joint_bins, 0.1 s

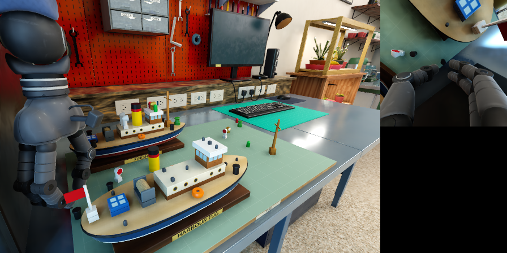R joints 103 6 -111 101 -68 13 41, 655 140 927, -8 1 -100, -79 60 7, 22, tips 0 -23 176, 15 21 178, -15 21 178. Torso joints 717. Camera 300 76 1174, 82 -44 -36, -47 -88 3

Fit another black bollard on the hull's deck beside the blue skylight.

127 128 127 128 129 127 128 37 128 128 128 128 128 128 128 128 128 128
